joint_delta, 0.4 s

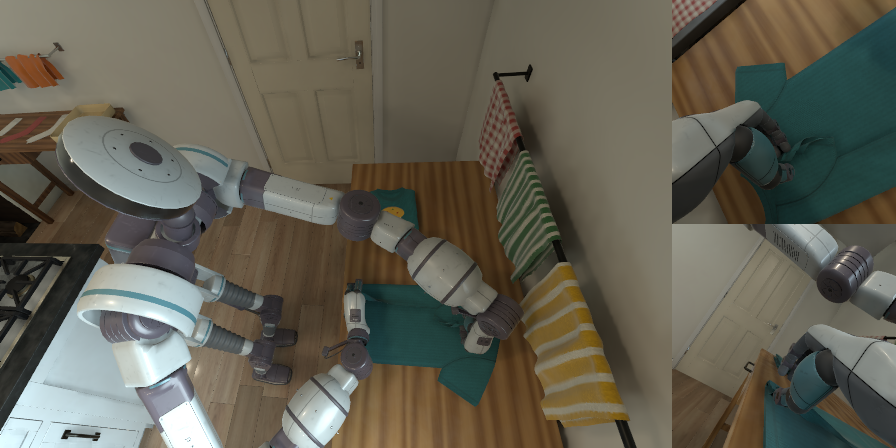R joints 53 46 -54 113 125 -38 -80, 512 35 824, -1 70 -71, 1 71 70, 23, tips 21 36 153, 30 80 154, 6 80 154. L joints 106 -4 -90 35 78 -85 -49, 870 -53 826, 0 67 -74, 0 74 67, 22, tips 21 -37 153, 30 -79 155, 6 -79 155. Torso joints 435. Base. Camera 610 -421 1886, -14 57 -81, 99 8 -12

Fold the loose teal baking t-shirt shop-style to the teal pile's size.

R494515512504516490490512t500494500i500505500m500505500 L503475501469501498494514t500506500i500494500m500494500 B500500500
